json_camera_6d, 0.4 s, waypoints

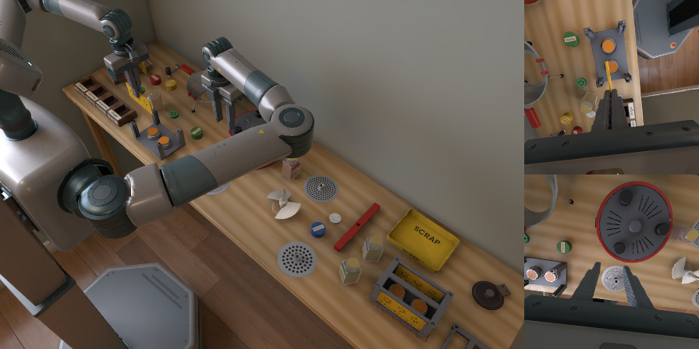R -118 -169 1336, 1 63 78, 72 54 -43, 46. L -424 -279 1423, 1 62 78, -71 56 -43, 2. Base. Camera 1117, 0 -63 -78
{"right": {"position": [-0.118, -0.169, 1.336], "rotation": [0.690, -0.567, 0.450, 0.724, 0.536, -0.434], "gripper": 0.046}, "left": {"position": [-0.424, -0.279, 1.423], "rotation": [0.705, 0.552, -0.444, -0.709, 0.556, -0.435], "gripper": 0.002}, "base": [0.000, 0.000, 0.000]}

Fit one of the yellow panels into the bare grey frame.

{"right": {"position": [-0.118, -0.169, 1.337], "rotation": [0.691, -0.568, 0.447, 0.723, 0.539, -0.432], "gripper": 0.046}, "left": {"position": [-0.408, -0.198, 1.381], "rotation": [0.707, 0.545, -0.450, -0.707, 0.551, -0.443], "gripper": 0.000}, "base": [0.000, -0.001, 0.000]}
